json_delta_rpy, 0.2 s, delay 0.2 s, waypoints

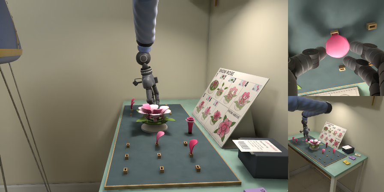R 790 56 872, 21 -2 -98, 49 87 8, 35, tips 0 -29 176, 15 33 179, -15 25 177. Base. Camera 435 -926 1174, 28 93 -23, 96 -29 -2

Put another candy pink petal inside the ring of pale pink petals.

{"arm": {"position": {"x": -2.4, "y": 0.4, "z": 0.7}, "rotation": {"roll": -0.1, "pitch": -1.9, "yaw": 0.0}, "grip": 0.13, "thumb": {"thumb_x": 0.0, "thumb_y": 7.0, "thumb_z": -1.0}, "index": {"index_x": 0.0, "index_y": -10.0, "index_z": -2.6}, "middle": {"middle_x": 0.0, "middle_y": -1.8, "middle_z": 0.0}}}
